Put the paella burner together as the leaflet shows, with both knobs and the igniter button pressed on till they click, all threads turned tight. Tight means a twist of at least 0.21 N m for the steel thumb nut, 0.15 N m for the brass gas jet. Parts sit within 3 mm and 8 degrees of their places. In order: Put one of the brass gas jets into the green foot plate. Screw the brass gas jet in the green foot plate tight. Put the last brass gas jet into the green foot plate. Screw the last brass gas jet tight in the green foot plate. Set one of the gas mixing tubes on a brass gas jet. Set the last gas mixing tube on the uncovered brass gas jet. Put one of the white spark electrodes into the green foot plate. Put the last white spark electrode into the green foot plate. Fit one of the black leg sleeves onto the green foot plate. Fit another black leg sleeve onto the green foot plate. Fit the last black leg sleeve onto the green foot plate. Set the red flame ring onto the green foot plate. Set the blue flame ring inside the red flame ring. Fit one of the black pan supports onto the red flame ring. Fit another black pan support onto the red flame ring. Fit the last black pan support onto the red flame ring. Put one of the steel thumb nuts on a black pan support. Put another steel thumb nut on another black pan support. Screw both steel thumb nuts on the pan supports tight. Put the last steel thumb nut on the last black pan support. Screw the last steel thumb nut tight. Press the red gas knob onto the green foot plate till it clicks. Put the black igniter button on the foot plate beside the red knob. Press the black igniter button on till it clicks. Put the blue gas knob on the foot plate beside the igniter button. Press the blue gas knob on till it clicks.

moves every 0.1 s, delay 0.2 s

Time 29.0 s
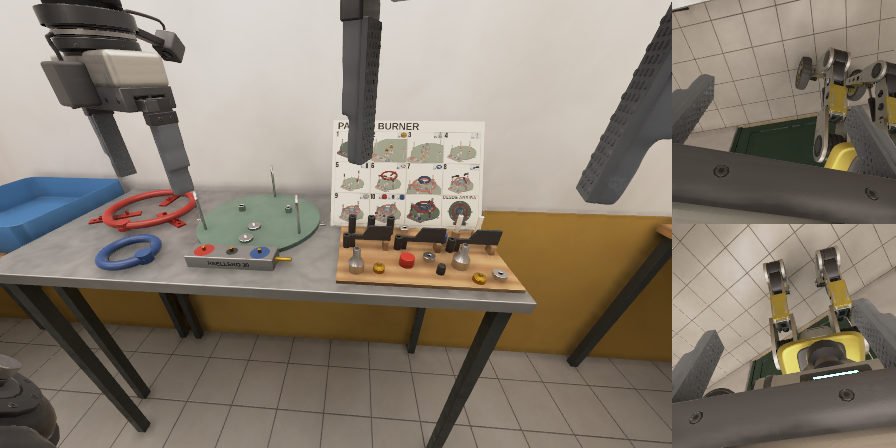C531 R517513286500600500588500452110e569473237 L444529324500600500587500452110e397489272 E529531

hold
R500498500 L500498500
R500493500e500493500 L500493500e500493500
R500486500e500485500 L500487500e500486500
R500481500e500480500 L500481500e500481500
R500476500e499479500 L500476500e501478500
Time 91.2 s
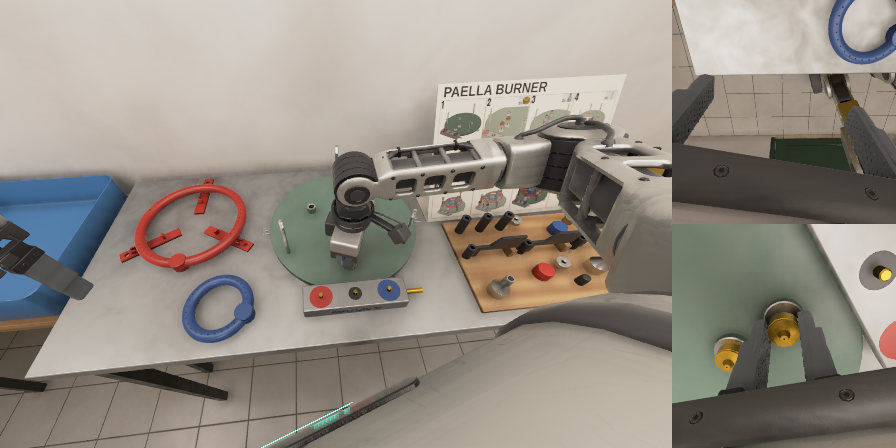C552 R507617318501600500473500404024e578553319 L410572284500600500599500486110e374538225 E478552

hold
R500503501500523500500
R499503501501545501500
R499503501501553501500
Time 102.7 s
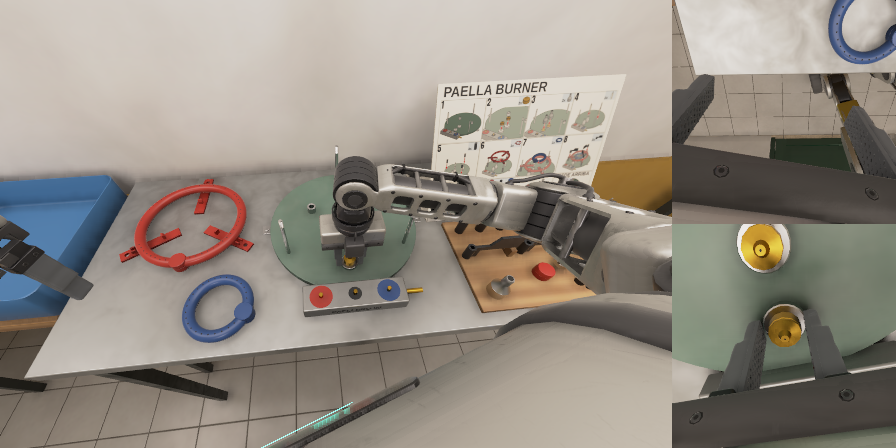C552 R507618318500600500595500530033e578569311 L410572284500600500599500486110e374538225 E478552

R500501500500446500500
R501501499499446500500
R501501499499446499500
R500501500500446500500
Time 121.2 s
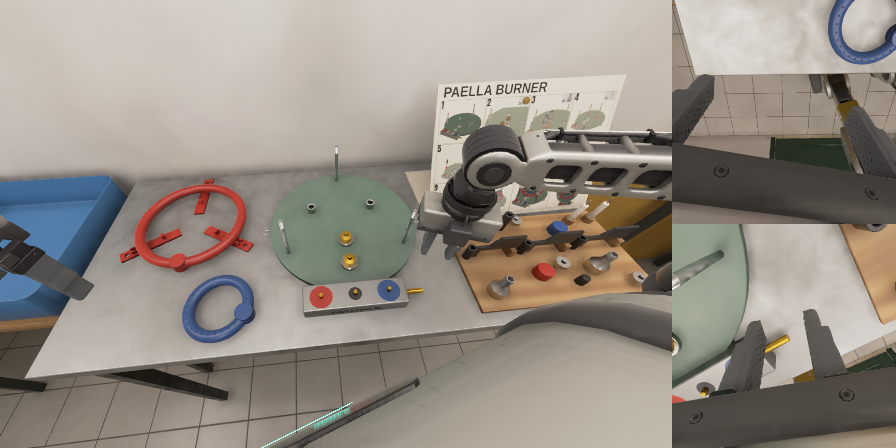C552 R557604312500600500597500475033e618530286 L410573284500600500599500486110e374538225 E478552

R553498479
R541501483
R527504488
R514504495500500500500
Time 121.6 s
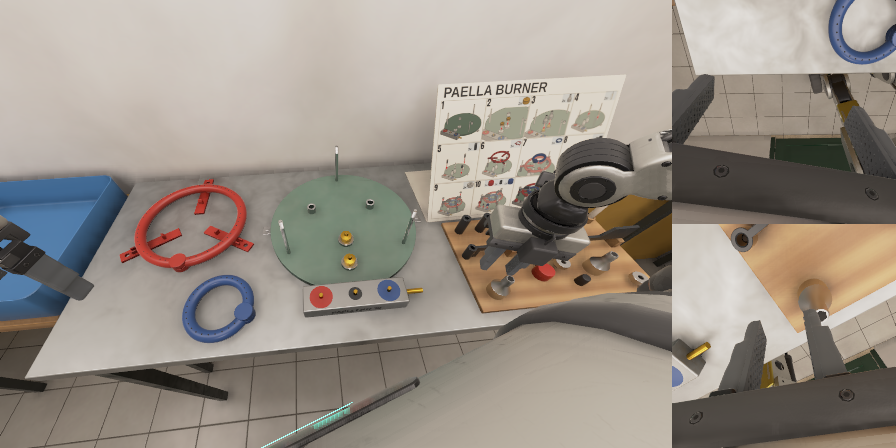C552 R576603304500600500597500475033e618502268 L410573284500600500599500486110e374538225 E478552

R505502499
hold
hold
R500510500
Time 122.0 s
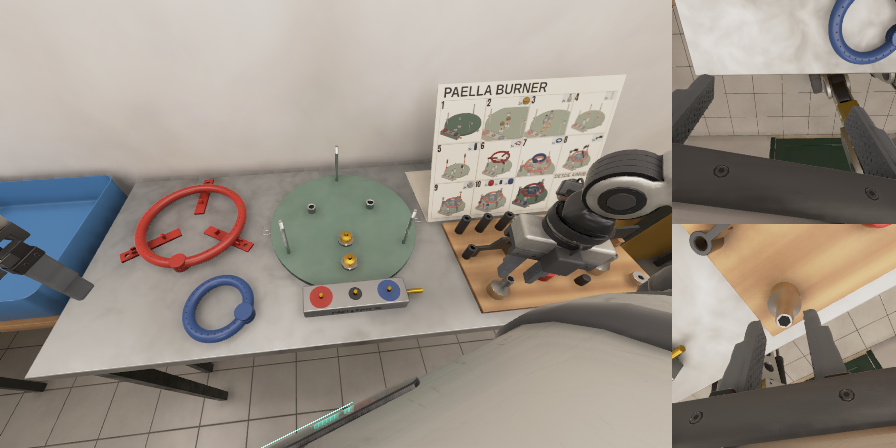C552 R580604303500600500597500475033e618500266 L410573284500600500599500486110e374538225 E478552

R500519500
R500517500
R500510499
R500505500
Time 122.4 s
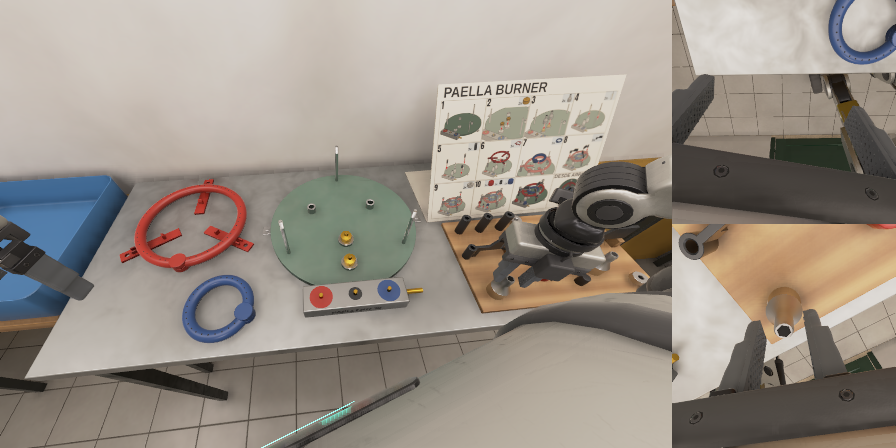C552 R580610302500600500597500475033e619504270 L410573283500600500599500486110e374538224 E478552

hold
hold
R500499500500500500478
hold
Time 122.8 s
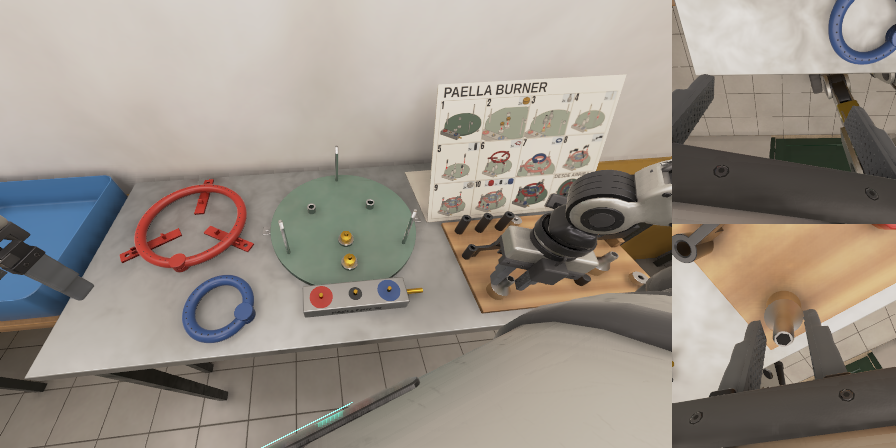C552 R580611302500600500597500475032e619505271 L410573284500600500599500486110e374538225 E478552

hold
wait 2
R499500500500500500494
hold
hold
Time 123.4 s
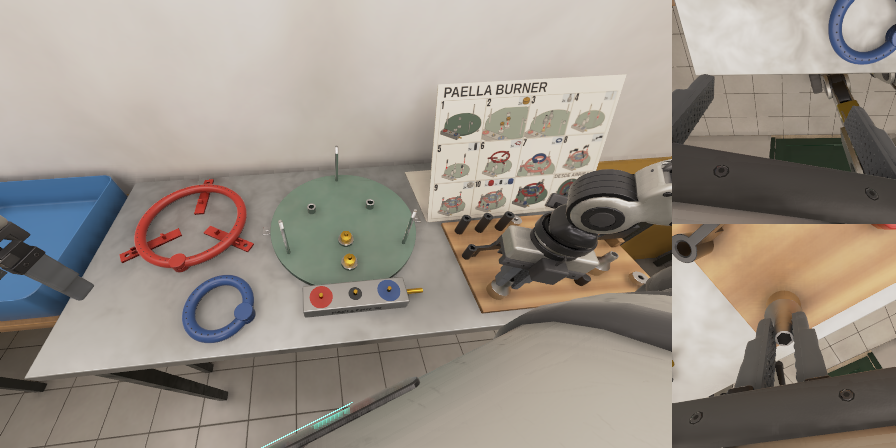C552 R580611303500600500597500475015e619505271 L410573284500600500599500486110e374538225 E478552

hold
R499492500500499500500
R496484502500497500500
R487483505500492500500
R477485509500486500500
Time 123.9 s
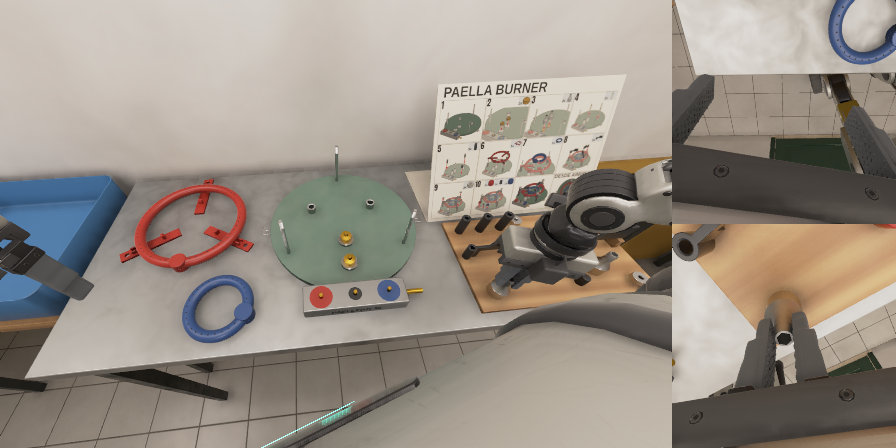C552 R579609303500600500597500476015e618503269 L410573283500600500599500486110e374538224 E478552

R462489516500477500500
R450493521500470500500
R445496523500467500500
R445496523500467500500
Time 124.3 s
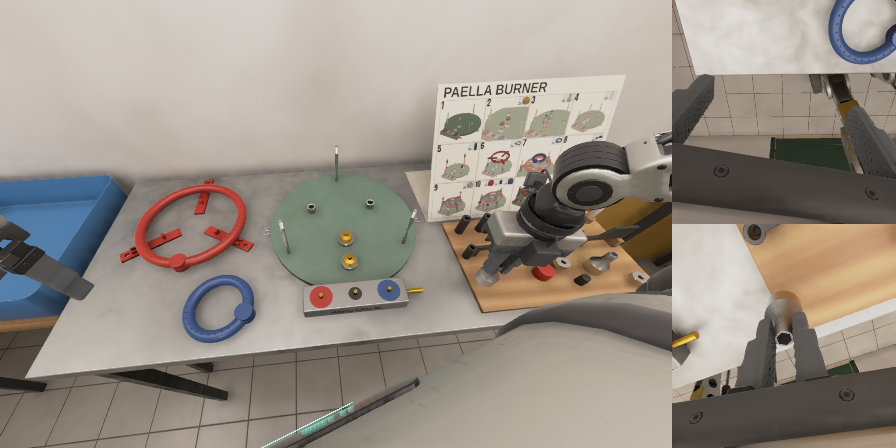C552 R566603308500600500600500504015e620516278 L410573284500600500599500486110e374538225 E478552

R444496523500466500500e469581546
R442497524500465500500
R441497524500465500500
R441497523500465500500
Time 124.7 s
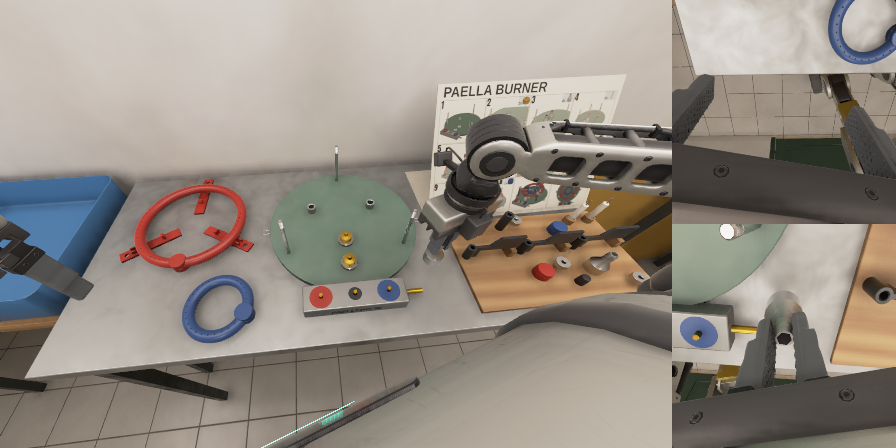C552 R542601319500600500585500553015e607550299 L410572283500600500599500486110e374538225 E478552

R442497523501465500500e442520536
R445499522501466501500e448503532
R457502517500474501500e460498522
R471506511500483500500e473500512
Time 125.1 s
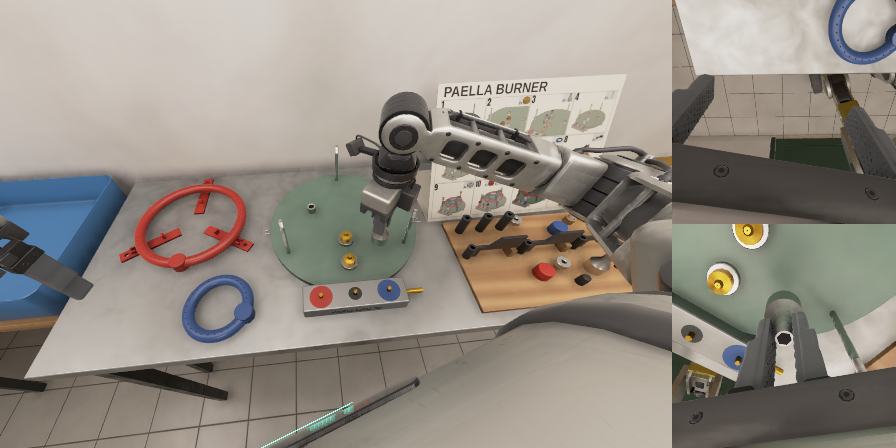C552 R516600329501600500546500589015e582560315 L410572284500600500599500486110e374538225 E478552

R485505505501491501500
hold
R500500500500499500500
hold
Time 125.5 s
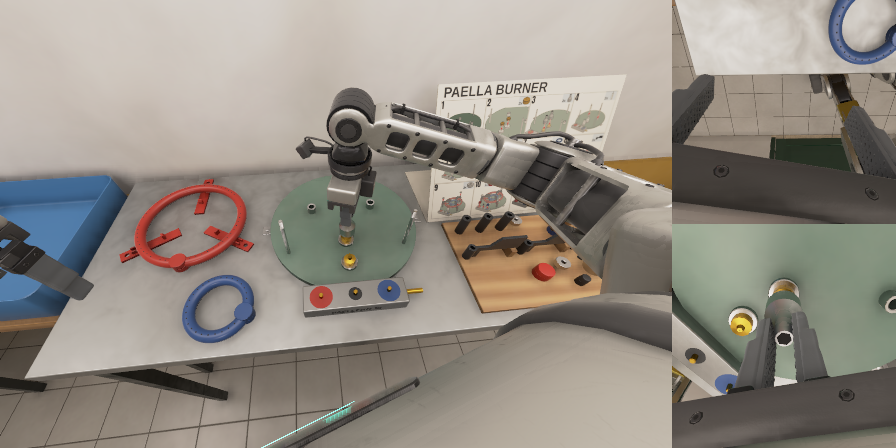C552 R505602333500600500525499597015e575560318 L410573284500600500599500486110e374538225 E478552

hold
hold
R500502500
R500504500
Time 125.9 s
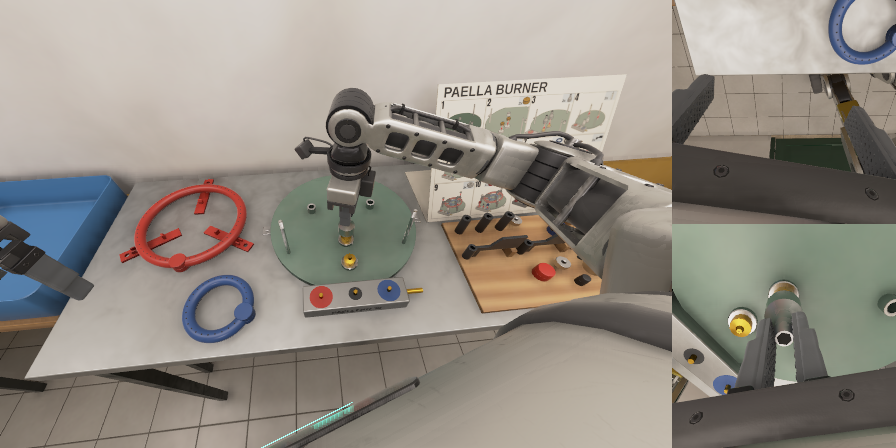C552 R505602333501600500524500597015e574560318 L410573284500600500599500486110e374538225 E478552

R500505500
R500505500500500501500
R500505500
R500505500
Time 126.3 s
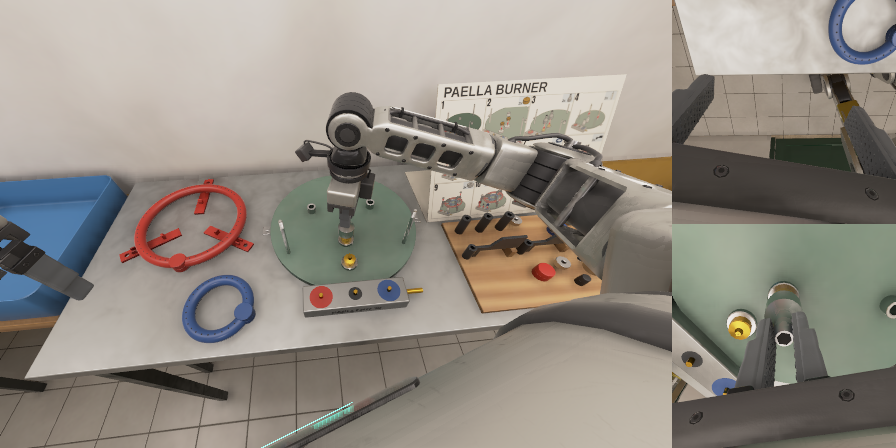C552 R505604333500600500524500597015e575560318 L410573284500600500599500486110e374538225 E478552

R501504500
R500504500
R500504500
R500505499
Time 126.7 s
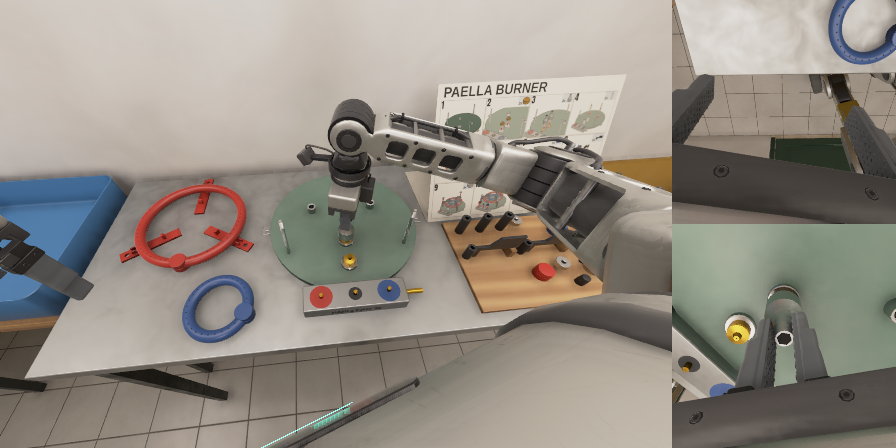C552 R505606333500600500524500597015e575561317 L410573284500600500599500486110e374538225 E478552

R500505500
R500504500
R500504500
R500504500
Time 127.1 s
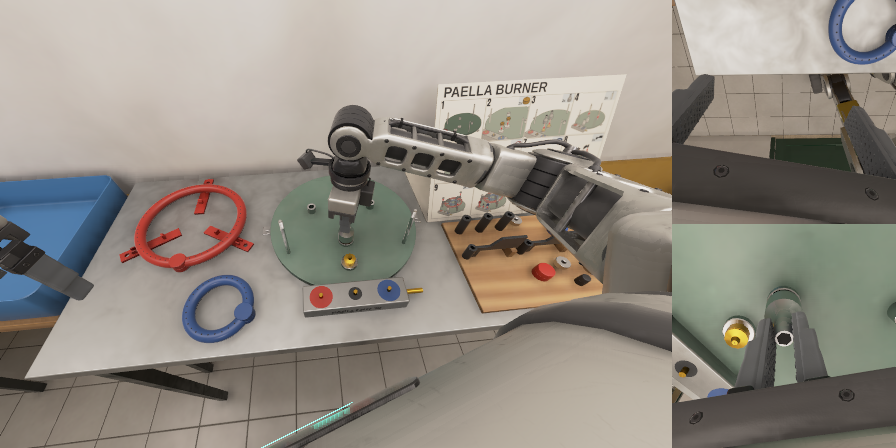C552 R505608333500600500524500597015e575562317 L410573284500600500599500486110e374538225 E478552

R500503500
hold
hold
R500500500
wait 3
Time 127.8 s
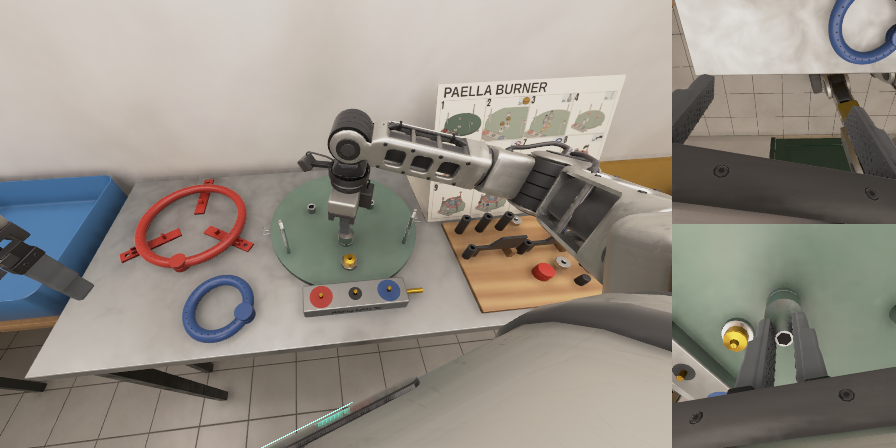C552 R505609333500600500524500597015e575562317 L410573284500600500599500486110e374538225 E478552

R500500500500500500511
hold
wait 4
R500491500
R501482499500500500507
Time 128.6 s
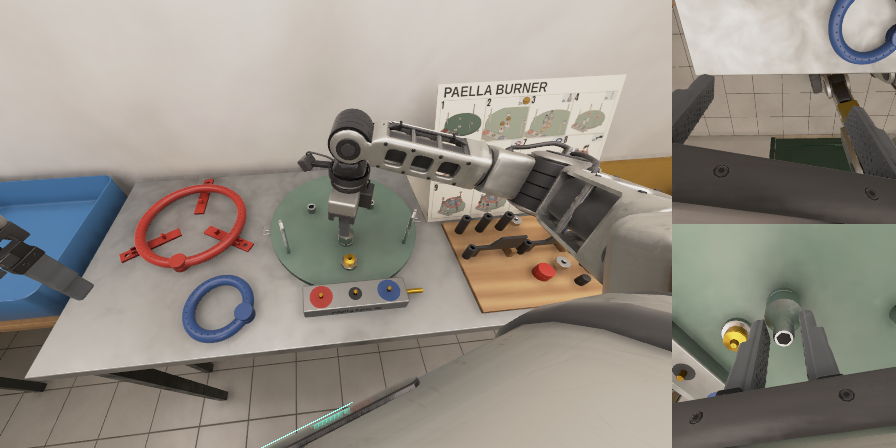C552 R505609333500600500524500597026e575562317 L410573284500600500599500486110e374538225 E478552

R506478496
R514478491
R530484483
R546492476
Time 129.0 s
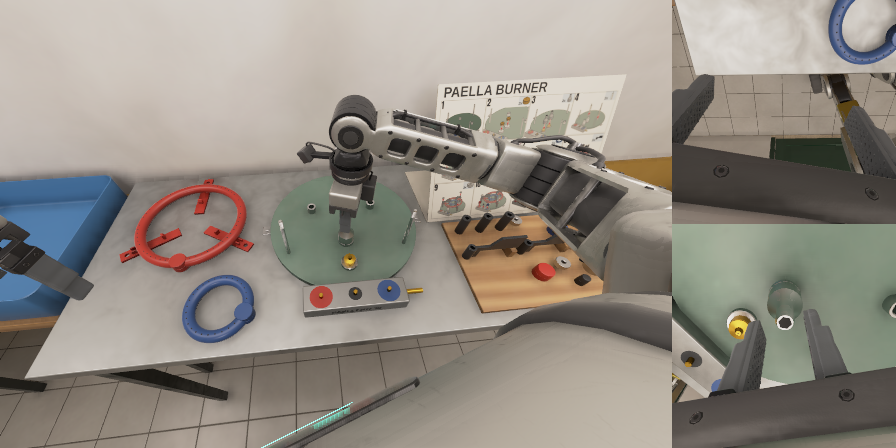C552 R507601332500600500524500597033e578559317 L410573284500600500599500486110e374538225 E478552

R556498475
R559501478
R560503482
R561503485
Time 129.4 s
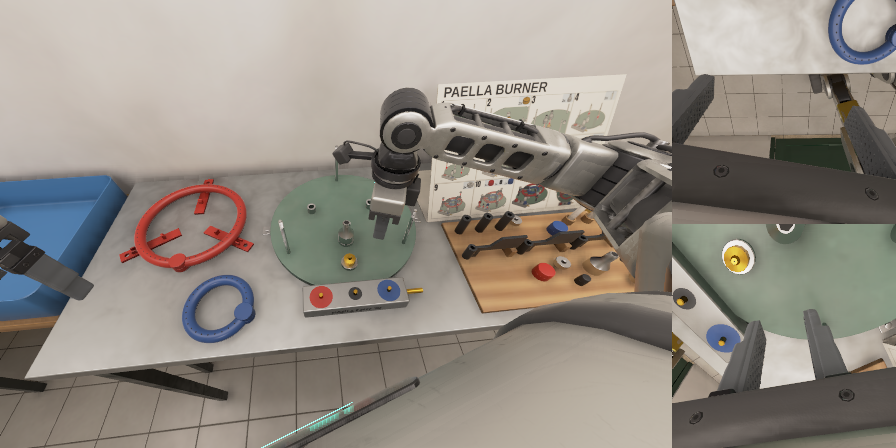C552 R528598322500600501524499597033e601551305 L410573284500600500599500486110e374538225 E478552

R563502490
R564502494
R564502496
R564502499e507449455
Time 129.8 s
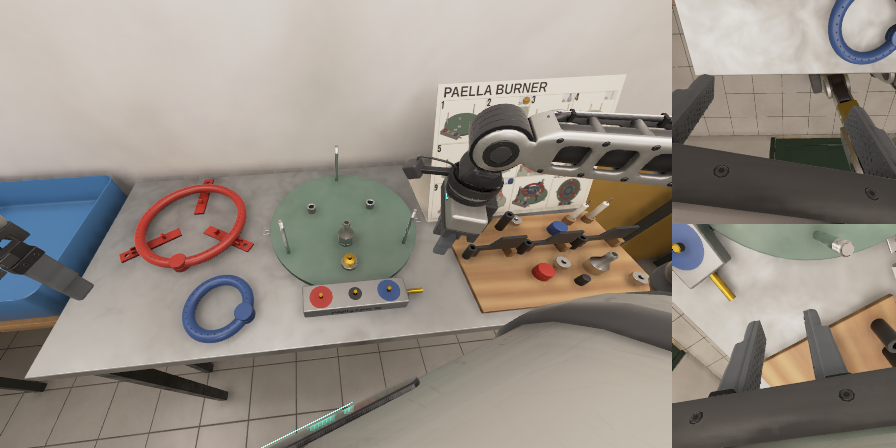C552 R555599317500600500524500597033e619525282 L410573284500600500599500486110e374538225 E478552

R565502501
R565502502
R564502501
R563502501
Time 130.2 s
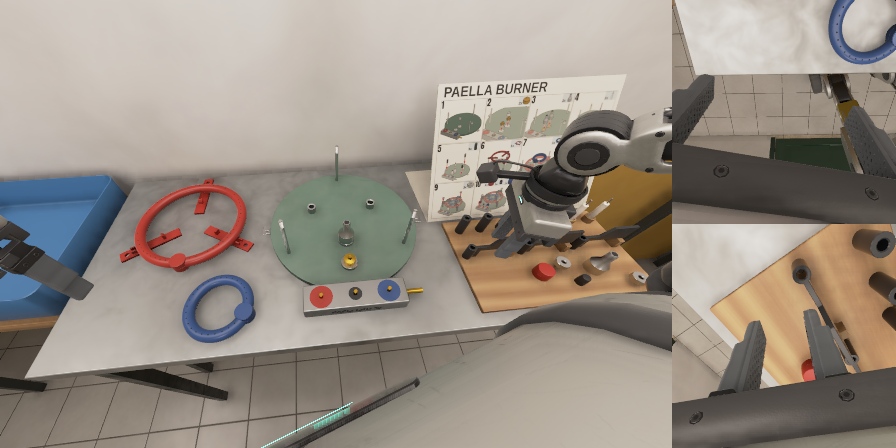C552 R587600316499600500525500597033e620506266 L410572284500600500599500486110e374538225 E478552

R563502501
R564502501
R562503499
R558505497
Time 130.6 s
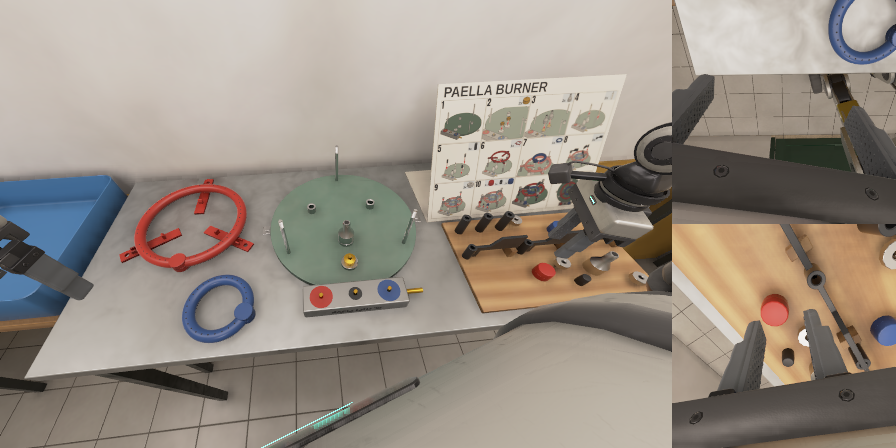C552 R611601316499600500525500597033e620503259 L410572284500600500599500486110e374538225 E478552

R545507497
R529508497
R514505498
hold
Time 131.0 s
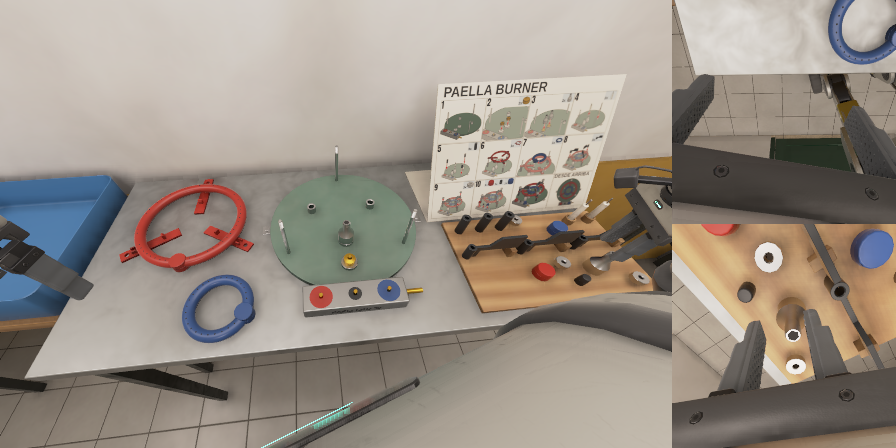C552 R634604315499600500525500597033e621506259 L410572284500600500599500486110e374538225 E478552

hold
hold
R499510501
R499519502499500500500
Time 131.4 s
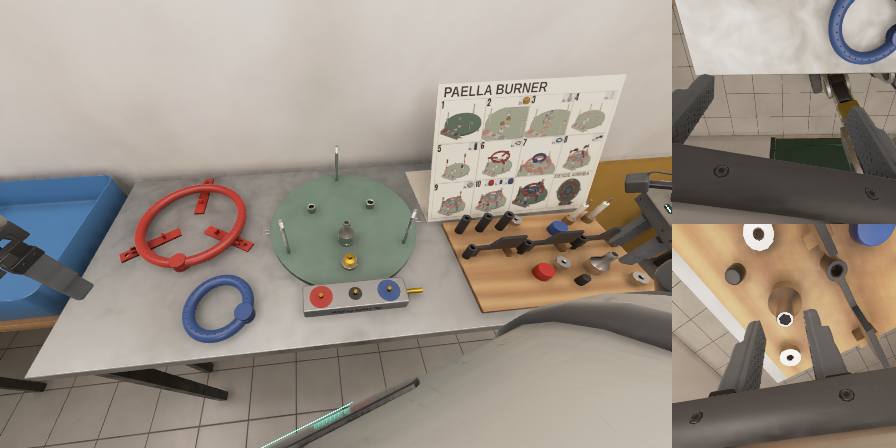C552 R636604315500600500524500597033e621506259 L410572284500600500599500486110e374538225 E478552

R499517501
R500510500
R500504500
hold
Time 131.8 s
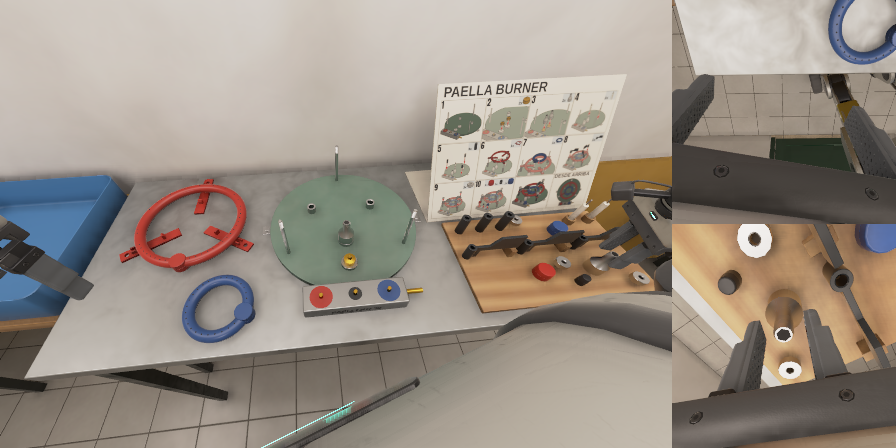C552 R636611315500600499524501597033e622510262 L410572283500600500599500486110e374538225 E478552

hold
R500500500500500500477
hold
hold
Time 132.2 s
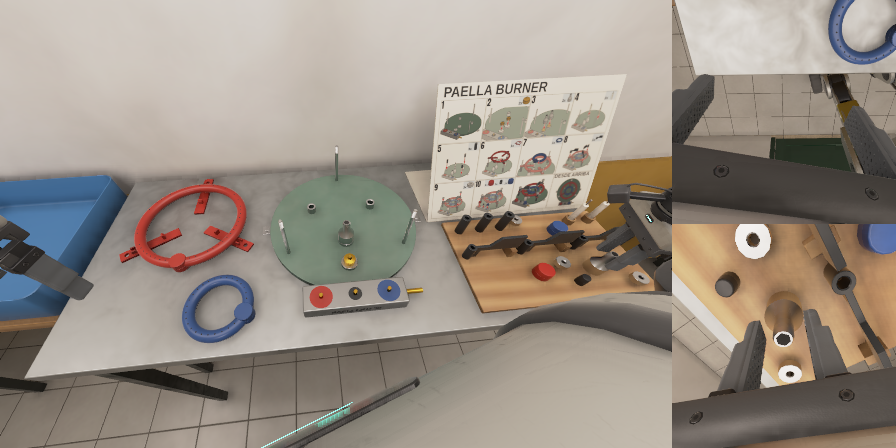C552 R636611315500600499524501597033e622510262 L410572284500600500599500486110e374538225 E478552

hold
hold
R500500500500500500494
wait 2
R498492500
R496484500
R490478500
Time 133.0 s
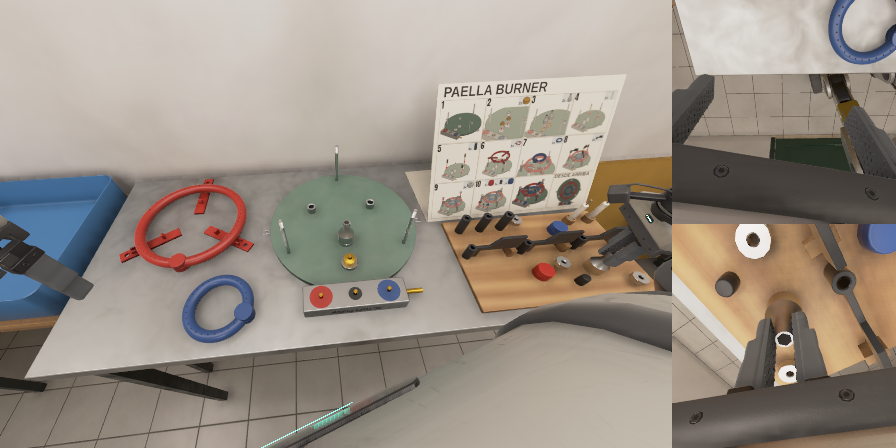C552 R635610315500600499524501597015e622509262 L410572283500600500599500486110e374538225 E478552

R482477500
R474479500500499500500
R467485499
R455492499500498500500
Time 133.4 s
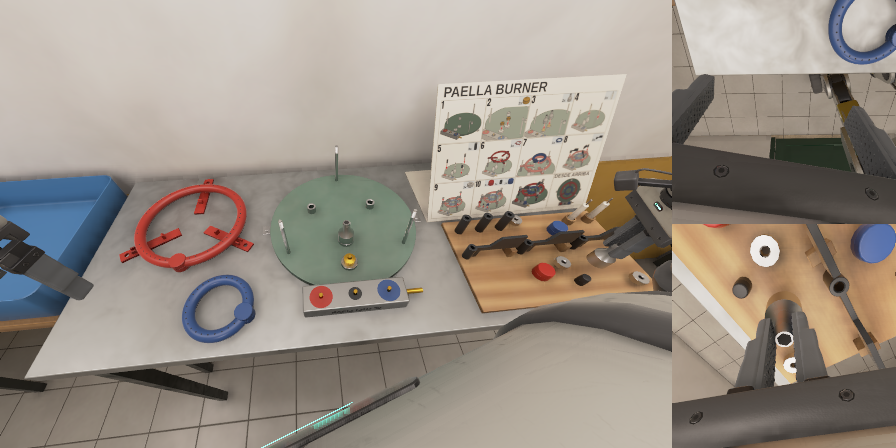C552 R628601316500600499524501597015e620503258 L410572284500600500599500486110e374538225 E478552

R444498498e499497502
R438500497500498501500
R437501497500497501500
R437501496499497500500
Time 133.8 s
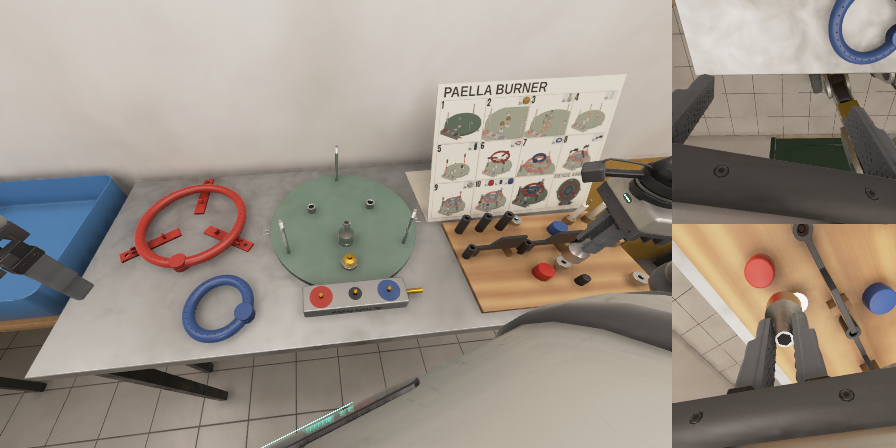C552 R605599315500600500521500598015e619501258 L410573284500600500599500486110e374538225 E478552

R436501497500498500500
R436501497500498501500
R437501497500498501500
R437501498500498500500
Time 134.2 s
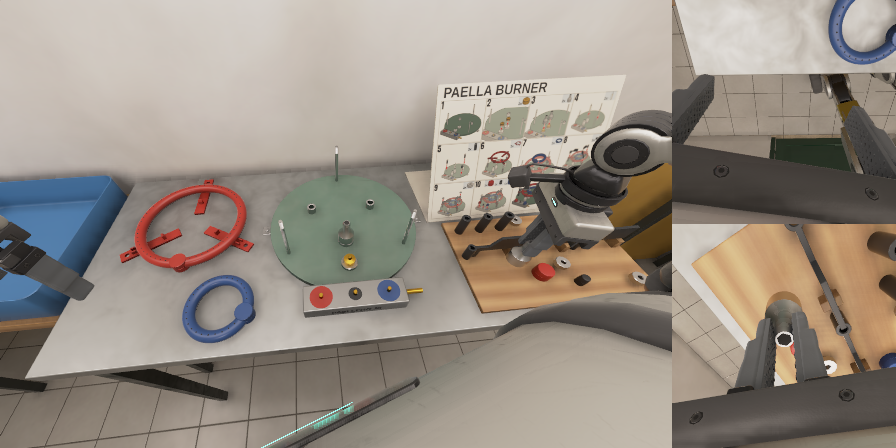C552 R577599313500600499517500599015e620508269 L410573284500600500599500486110e374538225 E478552

R436500499500498500500
R436500501500498501500
R436501502500498501500e464573551
R437501504499497500500e451565550
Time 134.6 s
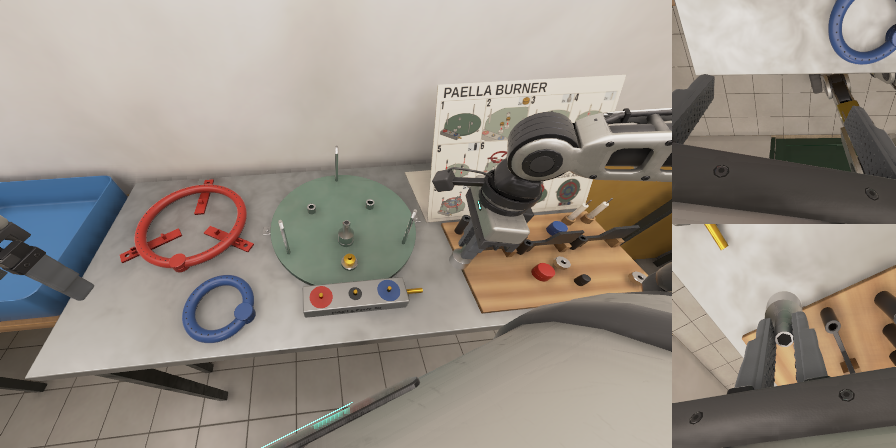C552 R552599313501600500514500599015e616535289 L410573284500600500599500486110e374538225 E478552

R437501506500497500500e440552546
R437501508500497500500
R441502510e441520534
R455505509500498501500e457506523
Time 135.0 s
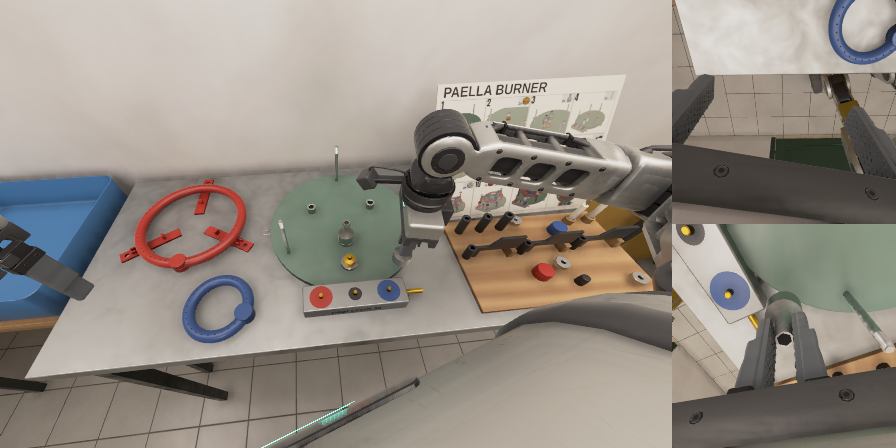C552 R525600315501600499510501599015e591559309 L410573283500600500599500486110e374538225 E478552

R471507506
R486505503
R495501501
hold
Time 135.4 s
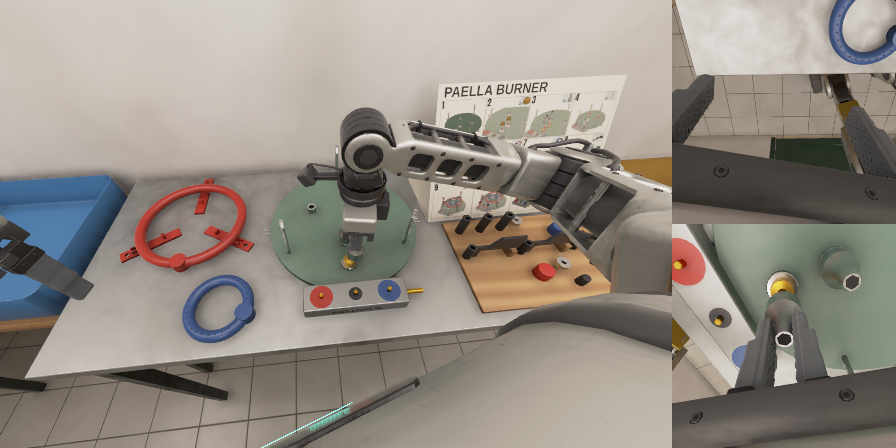C552 R507602319500600499508501600015e578561316 L410572284500600500599500486110e374538225 E478552

hold
hold
R501502500
R500504499
R500505499
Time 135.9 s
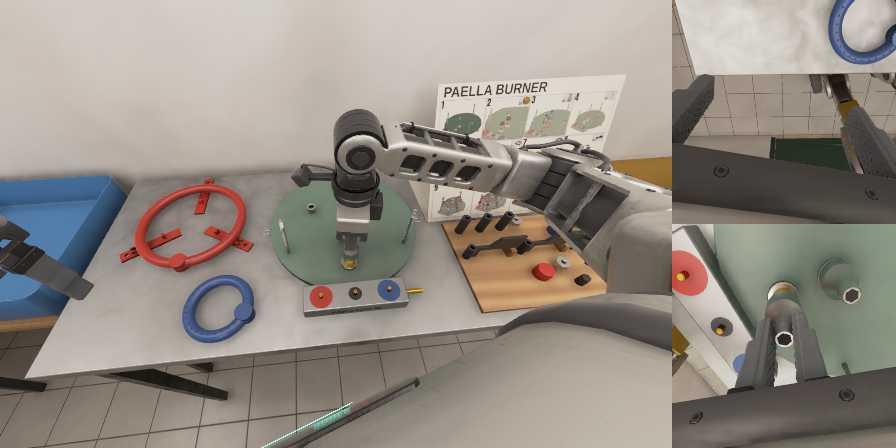C552 R507602319500600499508501600015e578561316 L410573284500600500599500486110e374538225 E478552

R500504499
R500504500
R500505500
R500505500
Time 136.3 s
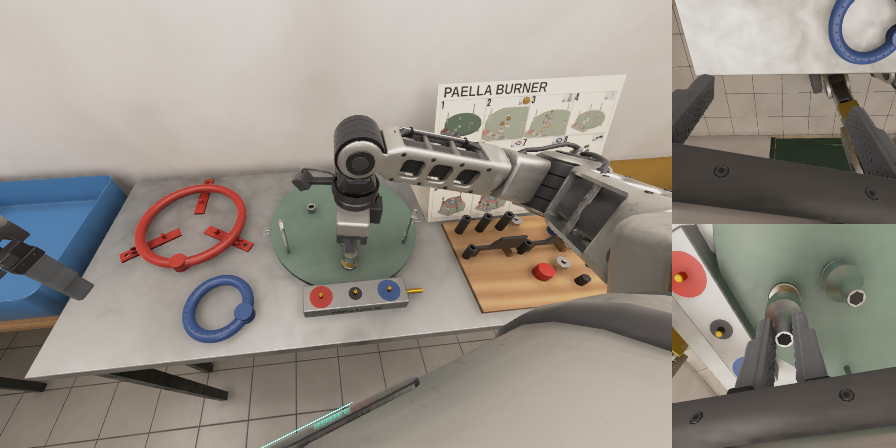C552 R507604318500600499508501600015e578562316 L410573284500600500599500486110e374538225 E478552

R500504499
R500504499
R500504500
R500504501
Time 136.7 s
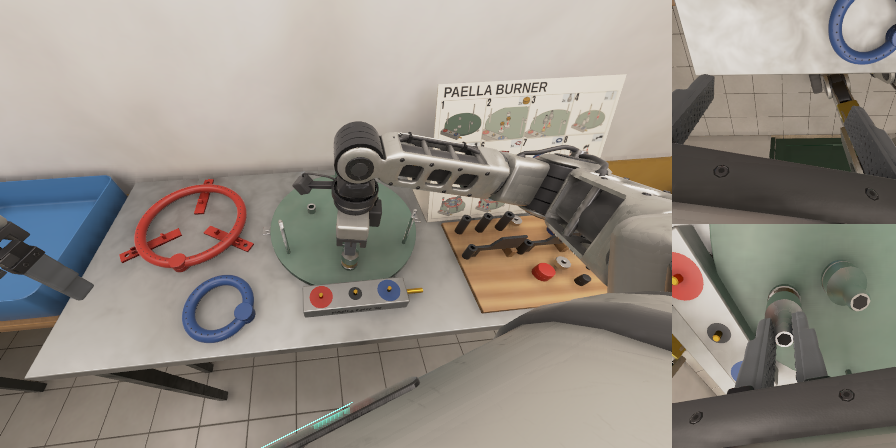C552 R507606318500600499508501600015e578563315 L410573284500600500599500486110e374538225 E478552

R500505500
R500505500
R500504500
hold
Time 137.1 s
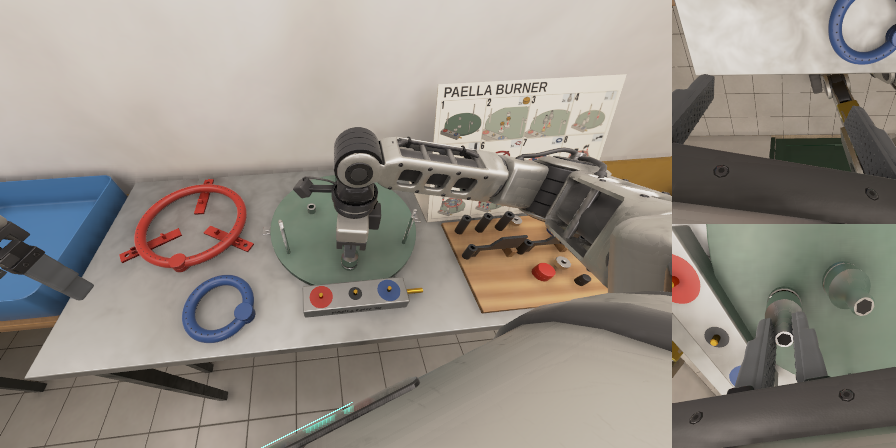C552 R507608318500600499508501600015e578563315 L410573284500600500599500486110e374538225 E478552

hold
R500501500500500501511
hold
R500501500500500500500
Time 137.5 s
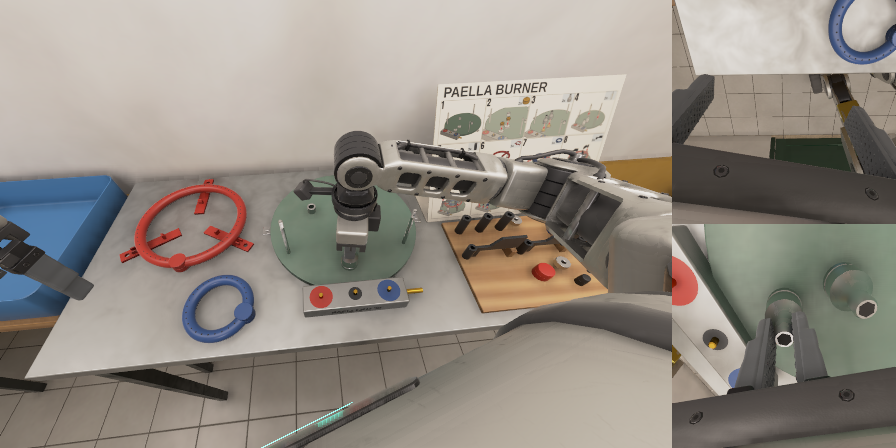C552 R507609319500600499508501600018e579564314 L410573284500600500599500486110e374538225 E478552

hold
hold
hold
R500491500
